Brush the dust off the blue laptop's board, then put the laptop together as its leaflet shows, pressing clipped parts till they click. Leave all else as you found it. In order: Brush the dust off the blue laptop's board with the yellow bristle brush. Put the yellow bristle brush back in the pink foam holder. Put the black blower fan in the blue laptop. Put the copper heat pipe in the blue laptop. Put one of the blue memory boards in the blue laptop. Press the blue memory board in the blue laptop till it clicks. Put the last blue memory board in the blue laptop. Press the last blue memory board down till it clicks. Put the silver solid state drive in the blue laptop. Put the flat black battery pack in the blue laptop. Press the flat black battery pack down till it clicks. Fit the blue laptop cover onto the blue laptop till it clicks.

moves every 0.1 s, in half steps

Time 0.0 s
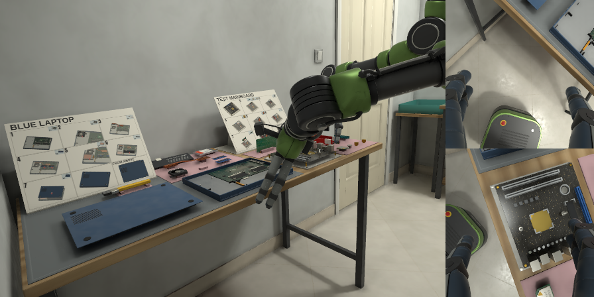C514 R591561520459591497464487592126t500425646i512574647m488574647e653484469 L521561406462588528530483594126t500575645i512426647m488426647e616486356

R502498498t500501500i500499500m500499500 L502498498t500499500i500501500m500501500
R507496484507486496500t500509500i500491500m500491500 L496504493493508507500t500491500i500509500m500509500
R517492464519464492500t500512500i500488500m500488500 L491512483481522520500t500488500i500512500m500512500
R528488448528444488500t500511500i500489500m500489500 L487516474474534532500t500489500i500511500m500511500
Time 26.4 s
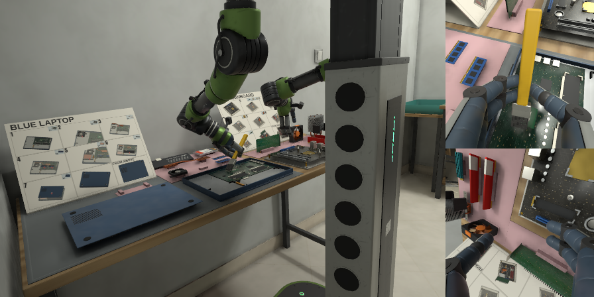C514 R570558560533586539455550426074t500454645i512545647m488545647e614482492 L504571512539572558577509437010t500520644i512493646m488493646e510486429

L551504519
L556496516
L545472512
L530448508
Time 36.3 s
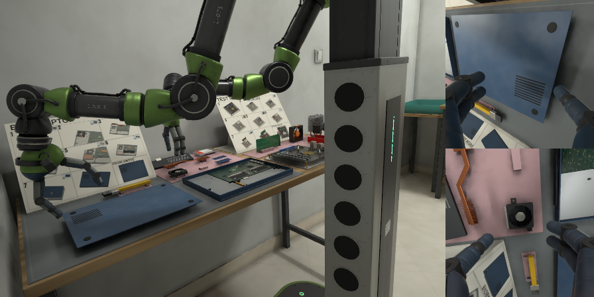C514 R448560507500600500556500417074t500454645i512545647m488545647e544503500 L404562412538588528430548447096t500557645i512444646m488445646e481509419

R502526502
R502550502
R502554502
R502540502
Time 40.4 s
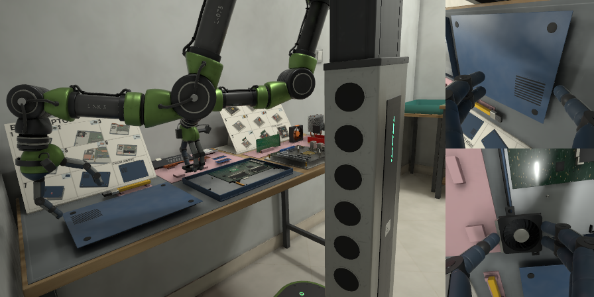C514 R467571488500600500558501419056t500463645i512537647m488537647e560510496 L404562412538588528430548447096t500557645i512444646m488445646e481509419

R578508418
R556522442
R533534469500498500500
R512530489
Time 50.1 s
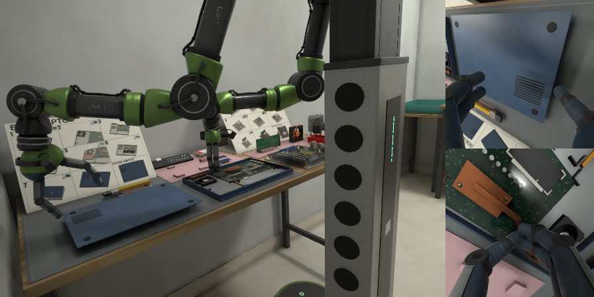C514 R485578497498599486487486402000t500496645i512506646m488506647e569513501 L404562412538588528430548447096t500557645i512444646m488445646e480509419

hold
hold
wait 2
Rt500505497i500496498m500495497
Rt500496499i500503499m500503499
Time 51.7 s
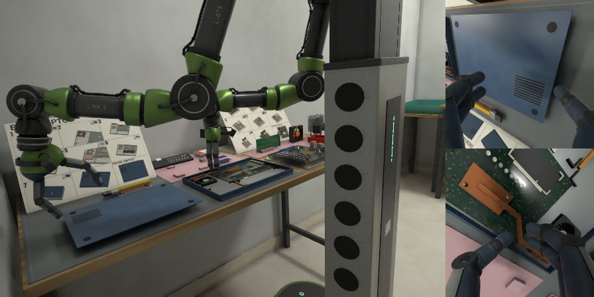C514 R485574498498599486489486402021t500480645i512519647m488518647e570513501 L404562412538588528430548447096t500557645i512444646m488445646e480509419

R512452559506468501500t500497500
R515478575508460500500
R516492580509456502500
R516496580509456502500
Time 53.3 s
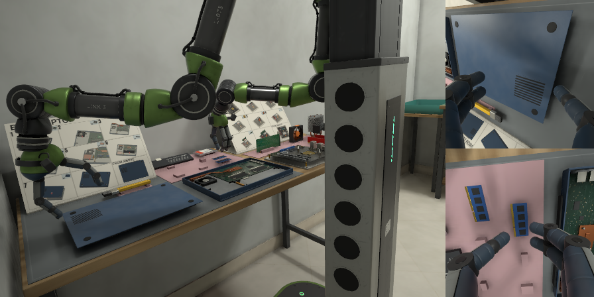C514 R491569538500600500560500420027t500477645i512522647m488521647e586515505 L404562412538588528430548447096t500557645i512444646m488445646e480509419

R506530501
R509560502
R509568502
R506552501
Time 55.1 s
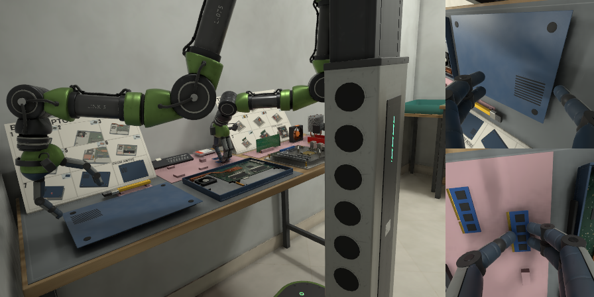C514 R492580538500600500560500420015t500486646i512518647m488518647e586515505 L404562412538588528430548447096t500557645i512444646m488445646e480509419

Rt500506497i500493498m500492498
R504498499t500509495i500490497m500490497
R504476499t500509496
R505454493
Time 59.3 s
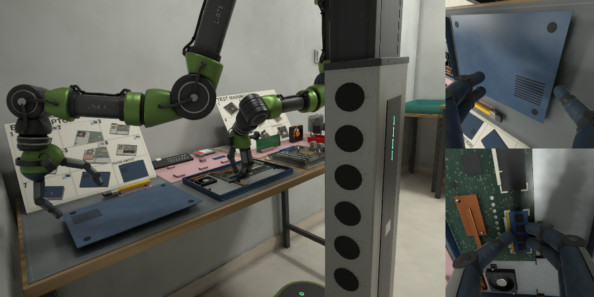C514 R506579485494599508559510420017t500482645i512517646m488517646e596515507 L404562412538588528430548447096t500557645i512444646m488445646e480509419

Rt500499500
R502498500
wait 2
R502490500
R500482502
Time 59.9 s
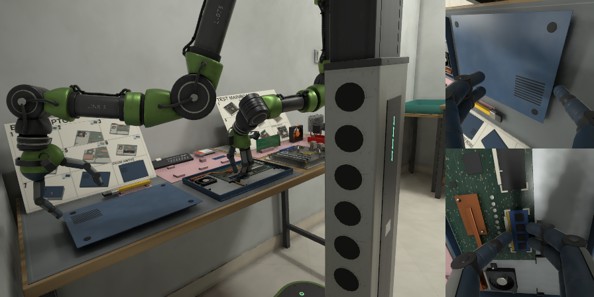C514 R506579485494599508559510420019t500481645i512518647m488517647e596515507 L404562412538588528430548447096t500557645i512444646m488445646e480509419

R492480514505500505500
R487486525512500508500
R488498523512500508500
R494508513
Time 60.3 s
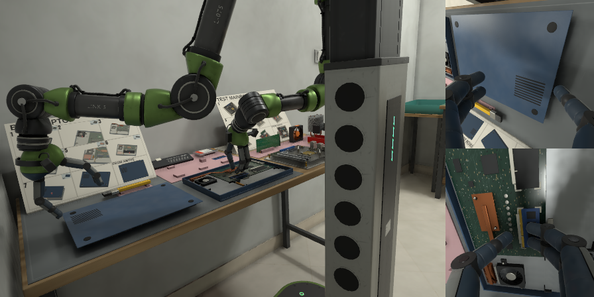C514 R504577488490599513558516420019t500481645i512518647m488517647e596515507 L404562412538588528430548447096t500557645i512444646m488445646e480509419

R501516504
R502516502
R502512500
R502504500
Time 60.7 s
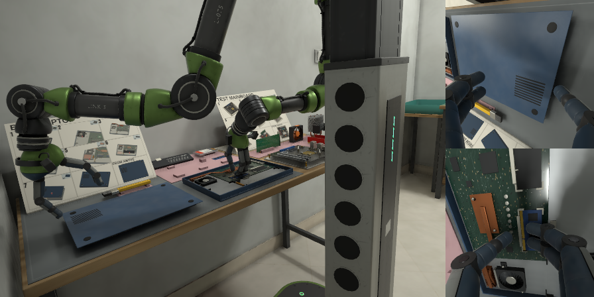C514 R504579489490599514558517421018t500481645i512517646m488517646e595515507 L404562412538588528430548447096t500557645i512444646m488445646e480509419

R506486497
R509466492
R513450485
R518448478
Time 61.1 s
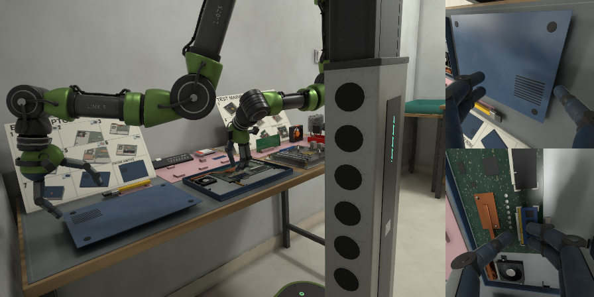C514 R505573487490599514558517421019t500481645i512517646m488517647e596515507 L404562412538588528430548447096t500557645i512444646m488445646e480509419

R517462482
R510480490
hold
hold
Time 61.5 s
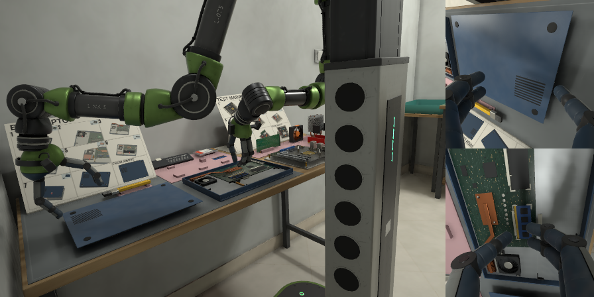C514 R506570485490598514558517421019t500481645i512517646m488517647e596515508 L404562412538588528430548447096t500557645i512444646m488445646e480509419

hold
R490500545498500498500t500496500i500504500m500504500
R480500587495500497500
R473500623493500495500
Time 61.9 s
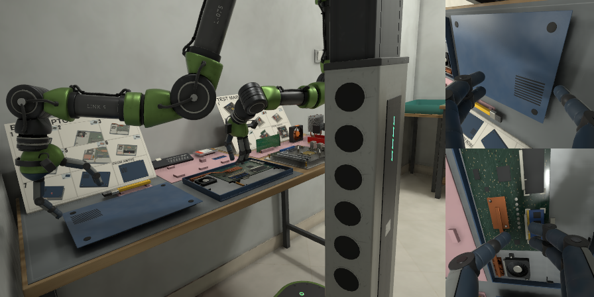C514 R504570494491599512559515420025t500478645i512520646m488520647e598515508 L404562412538588528430548447096t500557645i512444646m488445646e480509419

R470500630493500495500
R469498632493498497500
R469498632493498497500
R469498632495498497500
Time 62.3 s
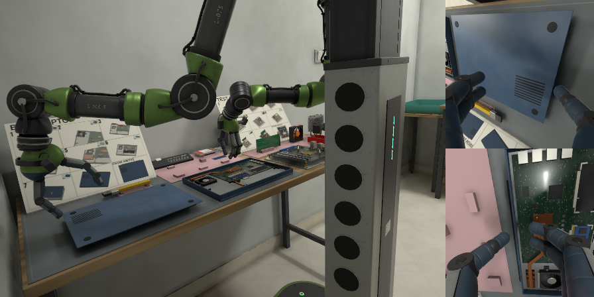C514 R498570516495600507560509420027t500477645i512521647m488521647e598515505 L404562412538588528430548447096t500557645i512444646m488445646e480509419

R469500632495500497500
R469500632495500497500
R467500635495500497500
R467498635495498495500
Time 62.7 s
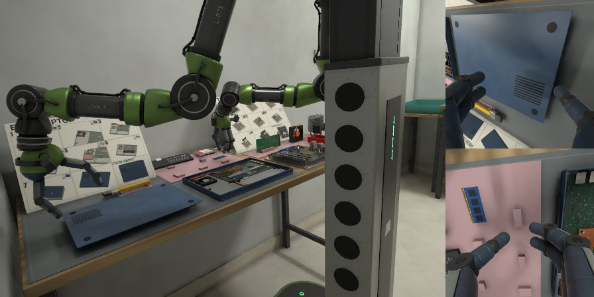C514 R492570539497600503560504420027t500477645i512521647m488521647e590515504 L404562412538588528430548447096t500557645i512444646m488445646e480509419

R469498630495498495500
R475504611495498497500
R480508587496500499500
R492508551
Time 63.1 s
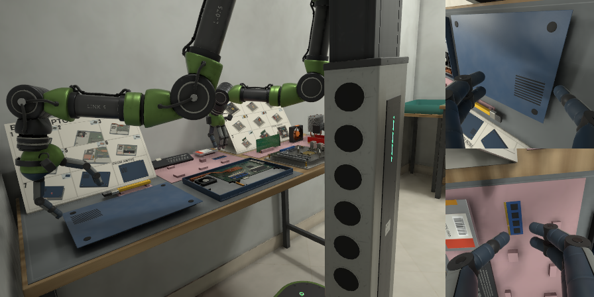C514 R487571557500600499561500420027t500477645i512521647m488521647e578514508 L404562412538588528430548447096t500557645i512444646m488445646e480509419

R496502523500500500500
R501500506
hold
hold
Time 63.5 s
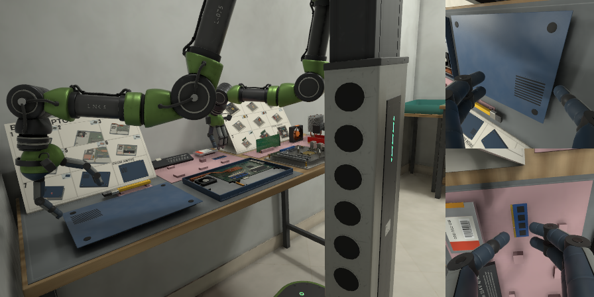C514 R487572559500600500561500420027t500477645i512521647m488521647e577514510 L404562412538588528430548447096t500557645i512444646m488445646e480509419

hold
R504530501
R506556501
R508564500
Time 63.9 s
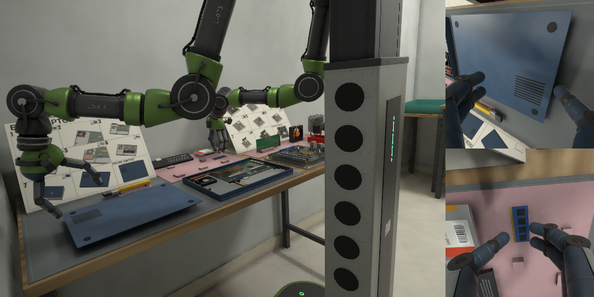C514 R487578559500600500561500420027t500477645i512521647m488521647e577514510 L404562412538588528430548447096t500557645i512444646m488445646e480509419

R506550501
R504528499
hold
hold
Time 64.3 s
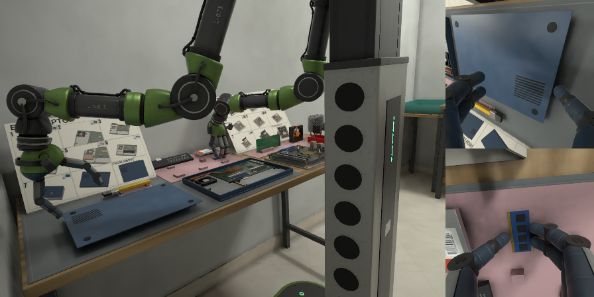C514 R487582559500600500561500420027t500477645i512521647m488521647e576514510 L404562412538588528430548447096t500557645i512444646m488445646e480509419

R502500500502500500500
hold
hold
hold
Rt500505500i500495500m500495500
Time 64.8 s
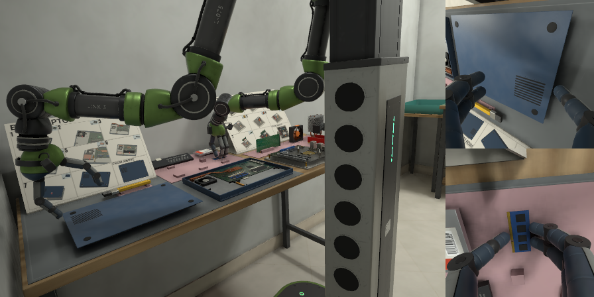C514 R487582559500600500561500420027t500477645i512521647m488521646e576514510 L404562412538588528430548447096t500557645i512444646m488445646e480509419

hold
hold
Rt500505500i500495500m500494500
Rt500505500i500495500m500495500
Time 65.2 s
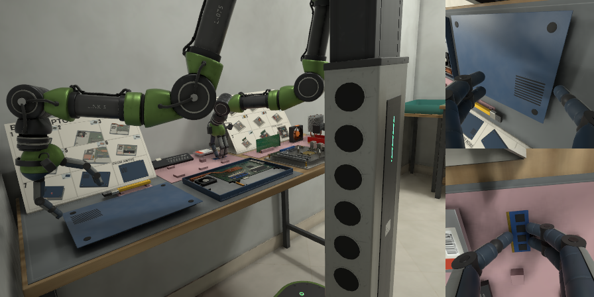C514 R487582559500600500561500420018t500483645i512517647m488518647e576514510 L404562412538588528430548447096t500557645i512444646m488445646e480509419

Ri500495500m500494500
R502502502t500505500i500499500m500494500
Rt500500499m500494500
R502498502t500500499m500493499
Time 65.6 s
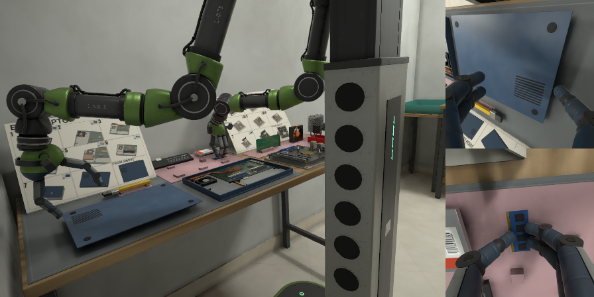C514 R487582559500600500561500420013t500485646i512515647m488516648e576514510 L404562412538588528430548447096t500557645i512444646m488445646e480509419

R502474502m500492499
R506448497m500491499
R522436469502500502500t500503499i500497499m500496498
R542442435503500504500t500508498i500494498m500494497
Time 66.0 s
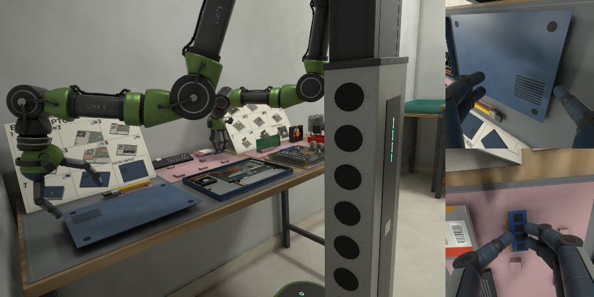C514 R489575556500600501561501420013t500483646i512514647m488513648e578514509 L404562412538588528430548447096t500557645i512444646m488445646e480509419

R561464405505502503500t500511496i500492497m500491495
R570482390505502503500t500511496
R575494383505502503500
R575498383505500503500
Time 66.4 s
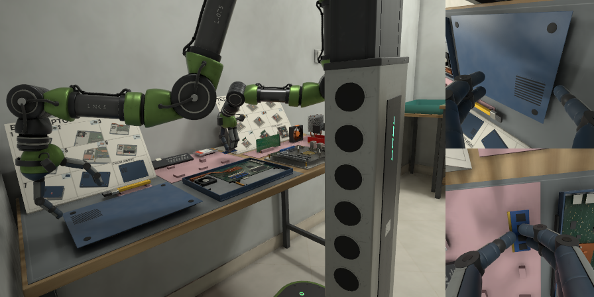C514 R501571538498600504560505420008t500486645i512507644m488516648e595515503 L404562412538588528430548447096t500557645i512444646m488445646e480509419

R575498383505500503500
R575500383505500503500
R575500381505502503500
R575500381505502505500
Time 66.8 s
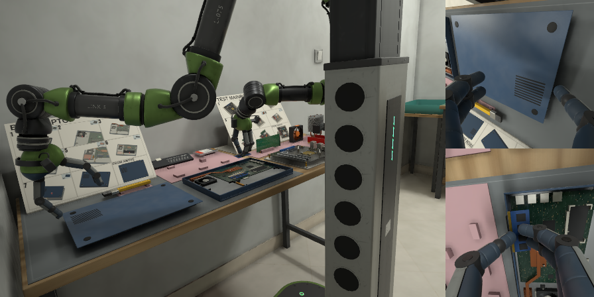C514 R513571518495600508559509420008t500486645i512507644m488516648e611513505 L404562412538588528430548447096t500557645i512444646m488445646e480509419

R575500381
R572504388503500504500
R553522418502500502500
R533538451
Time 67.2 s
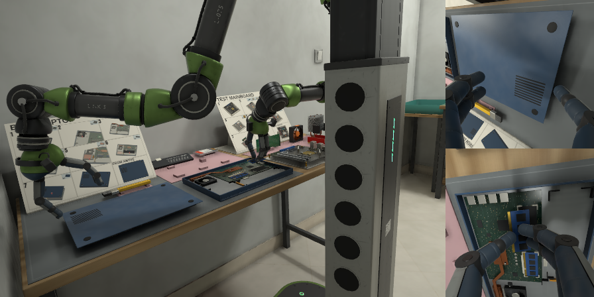C514 R524573501493599511559513420008t500486645i512507644m488516648e617510516 L404562412538588528430548447096t500557645i512444646m488445646e480509419

R514536479
hold
hold
hold
hold
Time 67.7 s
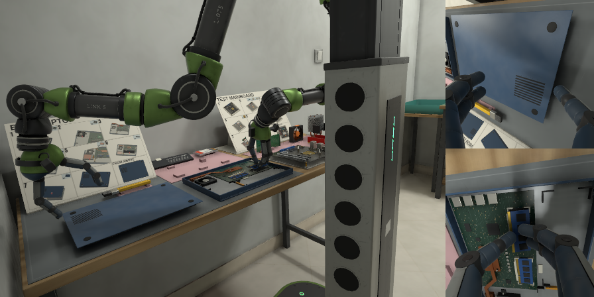C514 R525576499493599511559513420008t500486645i512507644m488516648e616511517 L404562412538588528430548447096t500557645i512444646m488445646e480509419

R500504502488498500500
R499508506480496500500
R499510506480496502500
R501510504
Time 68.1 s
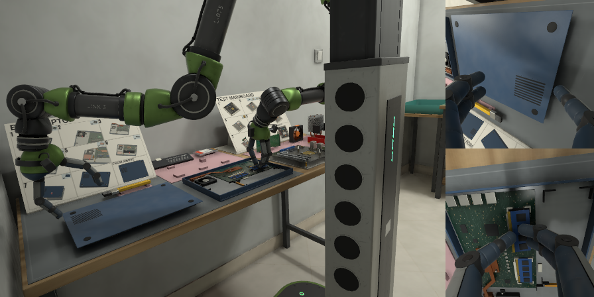C514 R525577500493600502560506420008t500486645i512507644m488516648e619510515 L404562412538588528430548447096t500557645i512444646m488445646e480509419

R504508501
R506506501500500500500
R504504501505500495500
R502504500507500493500
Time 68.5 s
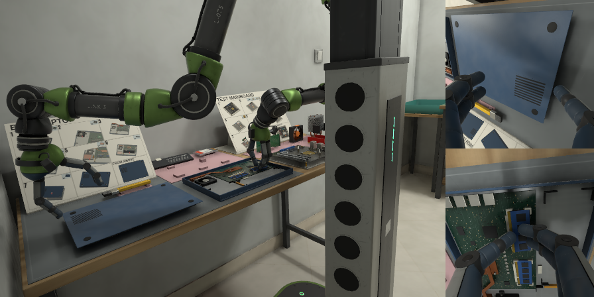C514 R525579500494600501560505420008t500486645i512507644m488516648e619510515 L404562412538588528430548447096t500557645i512444646m488445646e480509419

R502504498507500493500
R501502496
hold
hold
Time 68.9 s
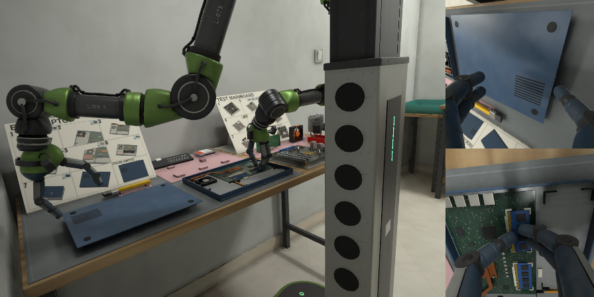C514 R525579500497600504561505421008t500486645i512507644m488516648e616511515 L404562412538588528430548447096t500557645i512444646m488445646e480509419

R504500499
hold
hold
Rt500507497i500501500m500489495
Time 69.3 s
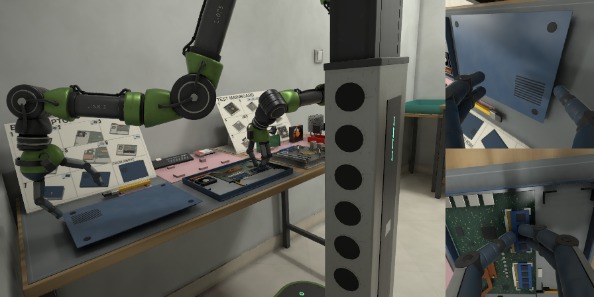C514 R525579500497600504560505421008t500486645i512507644m488516648e616511515 L404562412538588528430548447096t500557645i512444646m488445646e480509419

Rt500503499i500504502m500494497
Rt500498500i500509502m500499498
Rt500496501i500509503m500501499
Ri500509502m500502499
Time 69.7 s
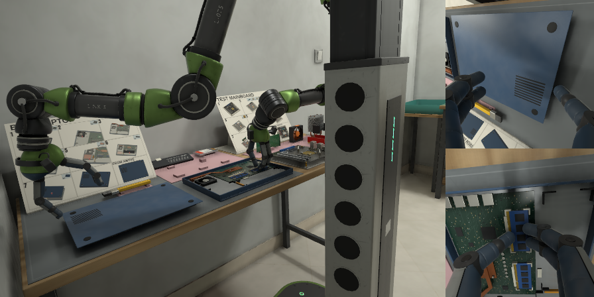C514 R525579499497600504561505421014t500484645i512514646m488516647e617511515 L404562412538588528430548447096t500557645i512444646m488445646e480509419

Ri500505501
Rt500499500i500504501m500501500
hold
Ri500503501
hold
Ri500503501
Ri500503501
R502498500
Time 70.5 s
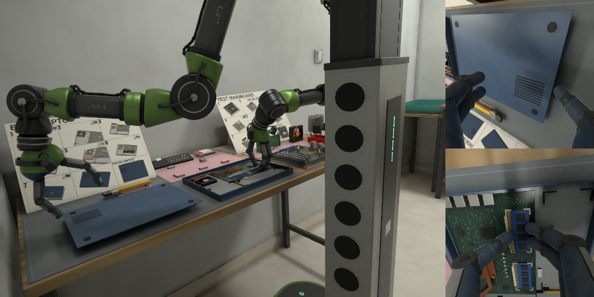C514 R525579500497600504561505421017t500482645i512516646m488517647e617511515 L404562412538588528430548447096t500557645i512444646m488445646e480509419

R502490500i500503501
R500482502502502502500
R496482511510502508500i500499500
R490488520519502515500
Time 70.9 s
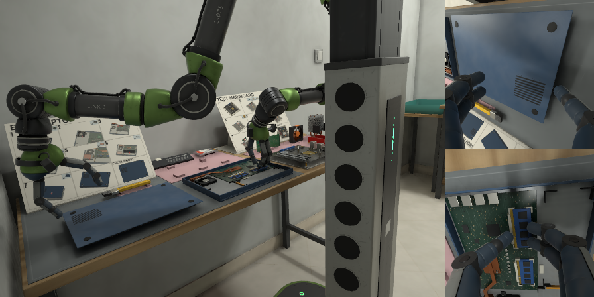C514 R524577501495600507560509420018t500482645i512518647m488517647e617511515 L404562412538588528430548447096t500557645i512444646m488445646e480509419

R492500520517502513500
R496508511
R501514504505500503500
R502516500
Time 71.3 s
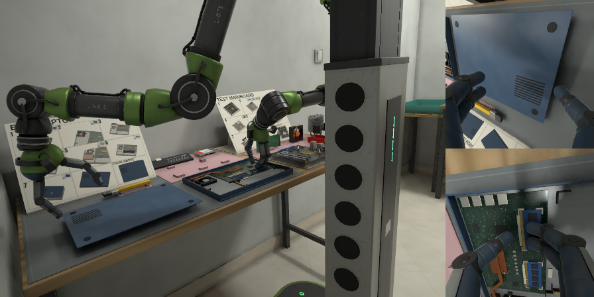C514 R523578503490599514559517421018t500482645i512517647m488517647e616511516 L404562412538588528430548447096t500557645i512444646m488445646e480509419

hold
R502504498
R505486495
R509466492
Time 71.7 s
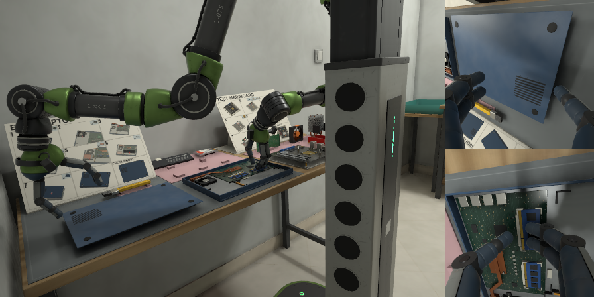C514 R523578502490599514559517421017t500482645i512517647m488517646e616511516 L404562412538588528430548447096t500557645i512444646m488445646e480509419

R513450485
R517448480
R515464483
R510482490
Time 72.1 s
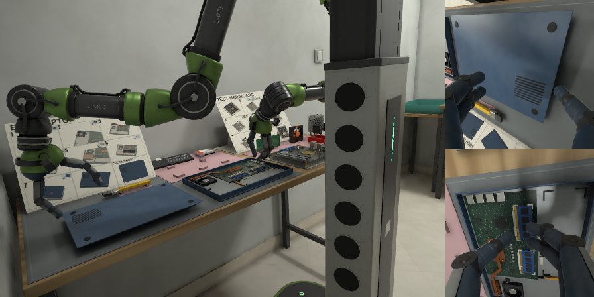C514 R525570500490598514559517421018t500482645i512517647m488517646e617510519 L404562412538588528430548447096t500557645i512444646m488445646e480509419

hold
hold
hold
R477498537498500498500t500492500i500508500m500508500
R453496574496502499500t500483500i500516500m500517500
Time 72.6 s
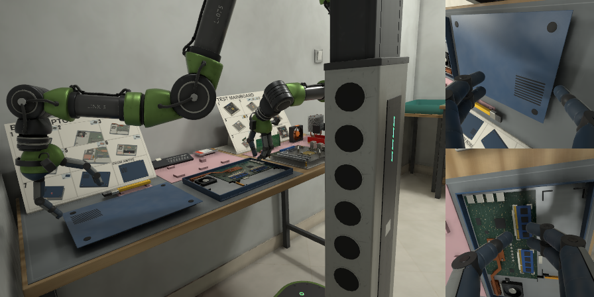C514 R524570500490599514559517421020t500481646i512518647m488518647e617510518 L404562412538588528430548447096t500557645i512444646m488445646e480509419

R435494604495502497500t500476500i500524500m500524500
R430494610495502497500t500480500i500520500m500520500
R426494612495500497500t500488500
R427492614496500499500
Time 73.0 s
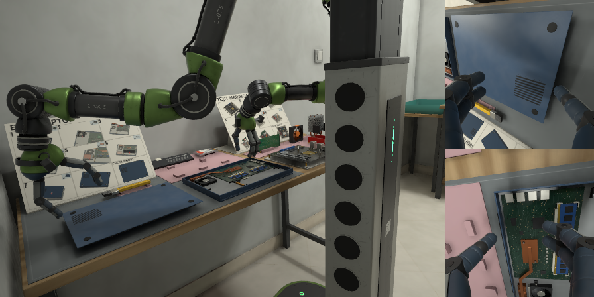C514 R512569518493599510558512420066t500457646i512541647m488541647e613512506 L404562412538588528430548447096t500557645i512444646m488445646e480509419

R427492614496500499500
R427492614496502499500
R427494614498502498500
R429494614497500496500
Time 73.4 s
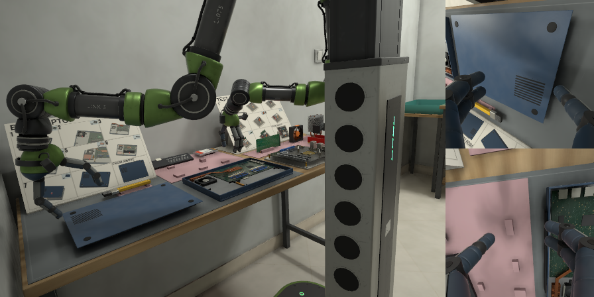C514 R499568537495600506558508419069t500456646i512543647m488543647e597515502 L404562412538588528430548447096t500557645i512444646m488445646e480509419

R428494612495500497500
R428492612495500497500
R428492612496502499500
R428492612497502496500
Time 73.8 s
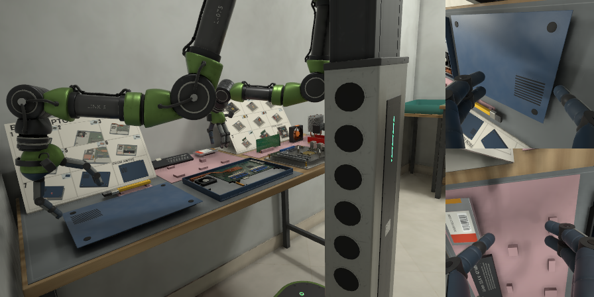C514 R486568556497600503558504419069t500456646i512543647m488543647e578514508 L404562412538588528430548447096t500557645i512444646m488445646e480509419

R428492612495502497500
R430494610
R441498593496500499500
R457504572
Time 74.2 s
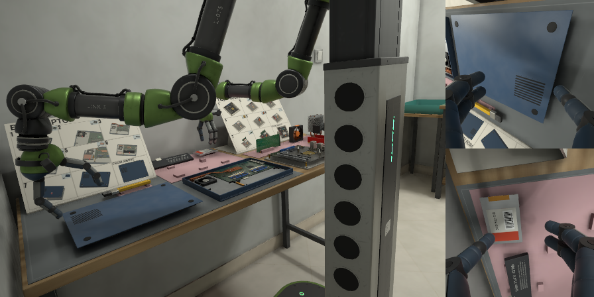C514 R474567575500600500558500418069t500456646i512543647m488543647e561509519 L404562412538588528430548447096t500557645i512444646m488445646e480509419

R476504541
R492502520
hold
hold
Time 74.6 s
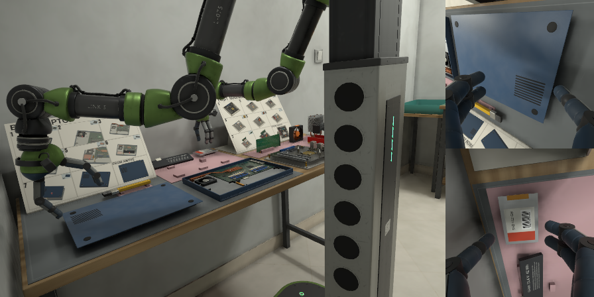C514 R470568580500600500558500418069t500456646i512543647m488543647e556507523 L404562412538588528430548447096t500557645i512444646m488445646e481509419

hold
hold
R504532499
R506560499500500498500
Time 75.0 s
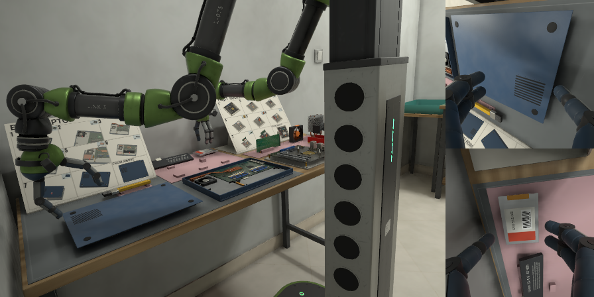C514 R470569580499600500558500418069t500456646i512543647m488543647e556507523 L404562412538588528430548447096t500557645i512444646m488445646e480509419

R506568501
R504550501
R502528502
R504512499
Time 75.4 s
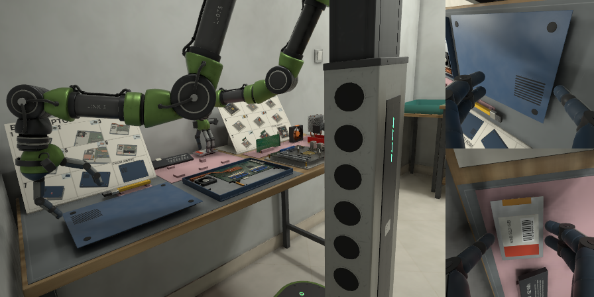C514 R471579580501600499558499418069t500456646i512543647m488543647e554506524 L404562412538588528430548447096t500557645i512444646m488445646e480509419

hold
hold
hold
hold
Rt500505500i500495500m500495500
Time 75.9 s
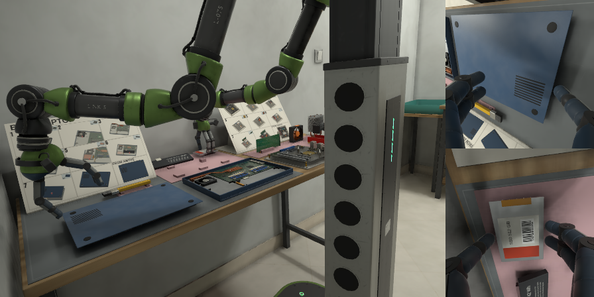C514 R471579580500600500558499418069t500456646i512543647m488543647e555506524 L404562412538588528430548447096t500557645i512444646m488445646e480509419

hold
Rm500495500
Rt500501500i500500499m500495500
Rt500506499i500496499
hold
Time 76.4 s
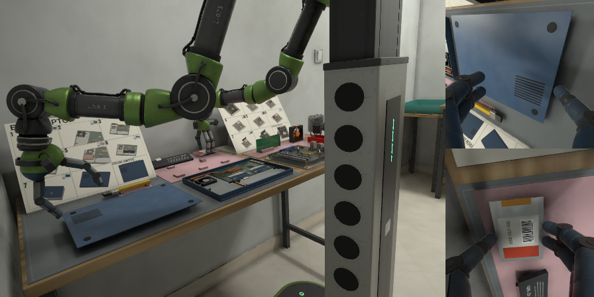C514 R471579580500600500558499418060t500461645i512538646m488538647e555506524 L404562412538588528430548447096t500557645i512444646m488445646e480509419

Rt500507499i500495500m500496499
Rt500506499i500495500m500494499
Rt500506499i500494499m500493499
Rt500507499i500493499m500493499
R502496500t500507499i500493499m500493499
